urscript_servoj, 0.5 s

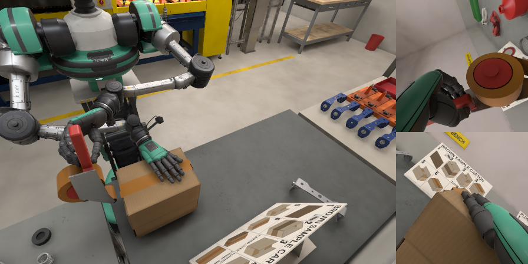R joints 56 20 -95 101 -12 -70 90, 467 85 130, 45 11 -89, 86 21 46, 30, tips 56 104 74, 27 144 96, 5 153 102, -17 145 98, -40 123 85. L joints 71 24 -84 113 -4 -47 4, 502 -131 371, 97 -7 -24, 4 99 -16, 17, tips 14 -34 124, 20 -65 124, 4 -66 125, -12 -68 121, -28 -69 109. Torso joints 410. Base. Camera 895 -70 796, -60 39 -70, 49 87 7
servoj([0.9777, 0.3449, -1.6588, 1.7616, -0.2013, -1.2139, 1.5787]) # right
rq_move(176) # right
set_thumb([0.056, 0.104, 0.074]) # right
set_index([0.027, 0.144, 0.096]) # right
set_middle([0.005, 0.153, 0.102]) # right
set_ring([-0.017, 0.145, 0.098]) # right
set_little([-0.040, 0.123, 0.085]) # right
servoj([1.2434, 0.4245, -1.4643, 1.9684, -0.0784, -0.8190, 0.0704]) # left
rq_move(211) # left
set_thumb([0.014, -0.034, 0.124]) # left
set_index([0.020, -0.065, 0.124]) # left
set_middle([0.004, -0.066, 0.125]) # left
set_ring([-0.012, -0.068, 0.121]) # left
set_little([-0.028, -0.069, 0.109]) # left
set_torso([0.410])
set_base([0.000, 0.000, 0.0000])

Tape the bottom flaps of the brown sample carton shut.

servoj([0.9707, 0.3370, -1.6694, 1.7367, -0.1992, -1.2052, 1.5766]) # right
rq_move(178) # right
set_thumb([0.056, 0.103, 0.075]) # right
set_index([0.026, 0.143, 0.097]) # right
set_middle([0.005, 0.152, 0.104]) # right
set_ring([-0.017, 0.146, 0.096]) # right
set_little([-0.039, 0.123, 0.085]) # right
servoj([1.1382, 0.4377, -1.5007, 1.9288, -0.2467, -0.7635, 0.1429]) # left
rq_move(251) # left
set_thumb([0.013, -0.066, 0.109]) # left
set_index([0.020, -0.051, 0.119]) # left
set_middle([0.005, -0.060, 0.124]) # left
set_ring([-0.012, -0.063, 0.120]) # left
set_little([-0.027, -0.065, 0.108]) # left
set_base([0.000, 0.000, 0.0003])
